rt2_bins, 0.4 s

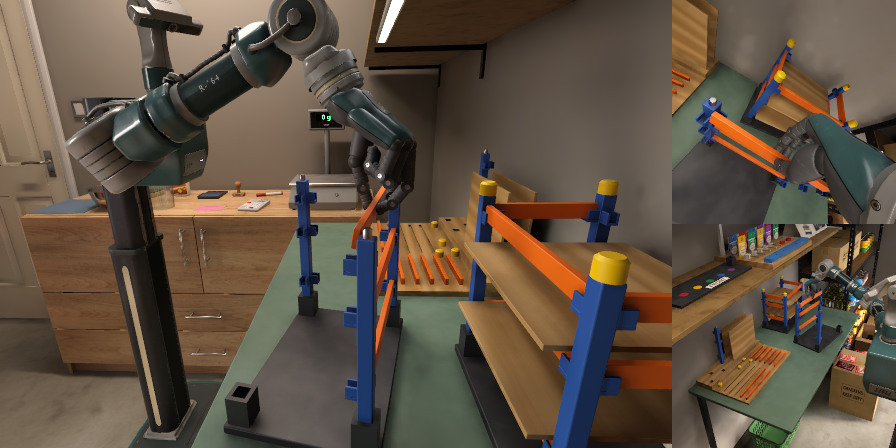R 588 -519 278, -11 2 -99, 98 -19 -11, 3, tips 15 37 124, 24 55 125, 6 55 125, -10 43 56, -22 42 51. Base. Camera 569 -986 400, -7 95 -31, 100 7 -2

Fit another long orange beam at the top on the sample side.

0 138 126 123 128 128 128 255 128 128 128 128 128 128 128 128 128 128 128 128 128 128 128 128 128 128
